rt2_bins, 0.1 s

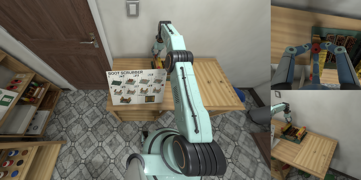R 725 14 147, 8 0 -100, -38 -93 -3, 27, tips 0 -22 147, 20 10 147, -18 11 146. Base. Head 0 62. Camera 34 210 741, 47 0 -88, 0 -100 0

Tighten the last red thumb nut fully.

0 128 128 128 128 128 128 190 128 127 128 128 128 128 127 129 128 128 128 128 128 128
